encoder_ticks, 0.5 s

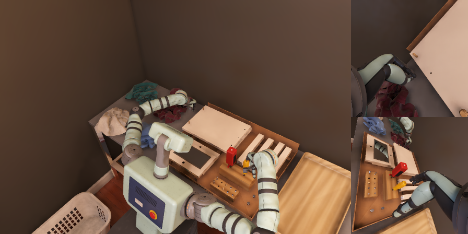R joints 86 123 -35 121 160 -83 12, 401 -299 303, 0 0 -100, 71 71 -1, 81, tips 13 -10 103, 18 89 104, 3 90 105. L joints 94 68 -68 78 90 -69 56, 718 302 101, 1 1 -100, -100 -1 -1, 0, tips 8 -40 102, 17 -38 104, 5 -37 60. Torso joints 109. Base. Camera -332 -604 1373, 50 52 -69, 65 -75 -9
3025,3451,1648,3423,3873,1100,2189,81,13,-10,103,18,89,104,3,90,105,3118,2824,1272,2932,3076,1259,2686,0,8,-40,102,17,-38,104,5,-37,60,109,0,0,2048

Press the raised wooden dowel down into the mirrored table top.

3024,3451,1646,3424,3870,1102,2188,81,13,-10,103,18,89,104,3,90,105,3083,2841,1245,2997,3030,1305,2733,0,9,-39,102,18,-41,105,5,-37,60,110,0,0,2048
